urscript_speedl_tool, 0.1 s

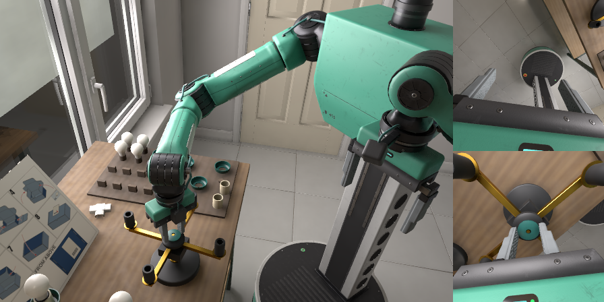R -109 706 586, 1 100 0, 78 0 63, 37. L 260 397 406, 0 100 0, -54 0 84, 110. Base. Camera 840, 2 60 80, 100 -4 0

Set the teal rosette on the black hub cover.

speedl(in_tool([0.004, 0.001, 0.021, 0.00, 0.00, 0.00]), a=5) # right
rq_move(184) # right
speedl(in_tool([0.000, 0.000, 0.000, 0.00, 0.00, 0.00]), a=5) # left
rq_move(0) # left
set_base([0.000, 0.000, 0.00])
